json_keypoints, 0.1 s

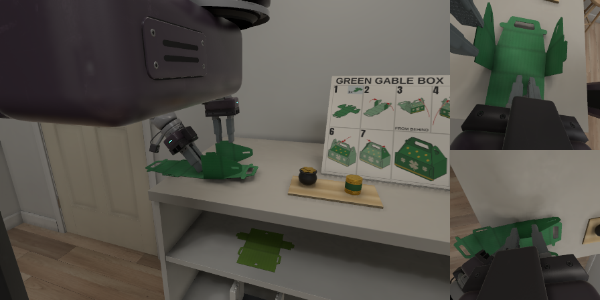R 519 -40 85, -1 -9 -100, 3 -100 9, 29. L 435 5 19, -1 -65 -76, -100 1 1, 14. Base. Camera -196 -304 290, 89 33 -30, 34 -94 -2
{"right": {"points": [520.3, -29.0, 204.8, 518.4, -15.7, 83.1, 519.9, -64.2, 87.5]}, "left": {"points": [436.1, 82.5, 111.0, 417.9, 5.1, 19.6, 451.5, 4.7, 19.4]}, "base": [0.0, 0.0, 0.000]}

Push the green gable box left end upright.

{"right": {"points": [520.2, -4.0, 203.7, 518.7, -7.1, 81.8, 520.0, -49.1, 90.4]}, "left": {"points": [435.8, 82.1, 108.3, 417.4, 4.8, 16.8, 451.1, 4.4, 16.6]}}
